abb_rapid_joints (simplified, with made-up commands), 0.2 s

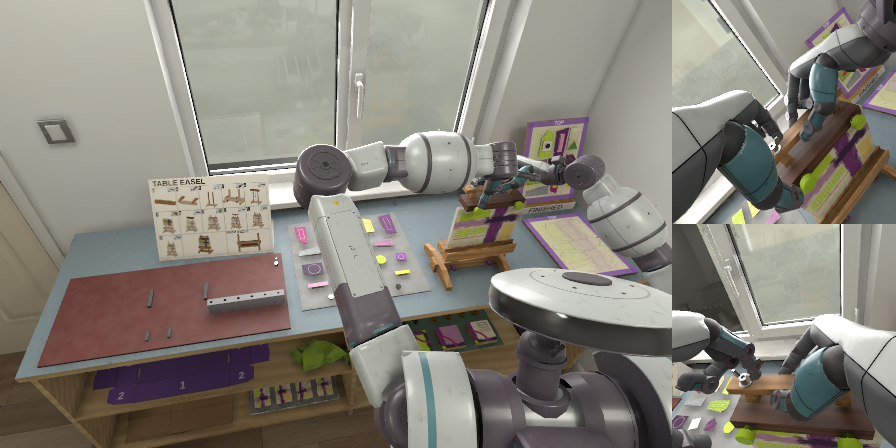R joints 95 49 -42 100 83 -60 49, 820 -143 368, -2 71 -70, 99 11 8, 9, tips 23 38 153, 25 78 154, 9 56 79. L joints 147 25 -100 106 67 -70 77, 764 -89 388, 17 -3 -98, -97 18 -17, 50, tips 21 -11 153, 22 -108 155, 9 -54 93. Torso joints 379. Base. Camera -215 347 1112, 75 0 -67, 2 -100 2
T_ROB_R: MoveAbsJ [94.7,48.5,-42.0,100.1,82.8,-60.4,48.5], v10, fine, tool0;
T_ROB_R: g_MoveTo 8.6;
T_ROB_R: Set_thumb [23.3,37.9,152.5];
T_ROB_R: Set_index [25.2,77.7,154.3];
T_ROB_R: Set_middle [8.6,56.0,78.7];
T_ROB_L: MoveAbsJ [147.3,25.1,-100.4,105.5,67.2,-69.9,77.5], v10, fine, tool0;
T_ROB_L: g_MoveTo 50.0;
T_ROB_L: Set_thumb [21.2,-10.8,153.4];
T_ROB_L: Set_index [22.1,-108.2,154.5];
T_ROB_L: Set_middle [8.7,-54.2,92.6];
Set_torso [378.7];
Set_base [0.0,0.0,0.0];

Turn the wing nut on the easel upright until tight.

T_ROB_R: MoveAbsJ [94.8,48.4,-42.0,100.1,82.7,-60.4,48.5], v10, fine, tool0;
T_ROB_R: g_MoveTo 0.0;
T_ROB_R: Set_thumb [25.8,65.1,142.5];
T_ROB_R: Set_index [28.6,50.4,143.6];
T_ROB_R: Set_middle [8.6,56.2,78.7];
T_ROB_L: MoveAbsJ [148.4,25.9,-100.8,108.2,67.5,-70.3,78.9], v100, fine, tool0;
T_ROB_L: g_MoveTo 48.4;
T_ROB_L: Set_thumb [21.4,-10.5,153.0];
T_ROB_L: Set_index [22.7,-104.6,154.6];
T_ROB_L: Set_middle [8.8,-54.2,92.4];
Set_torso [377.7];
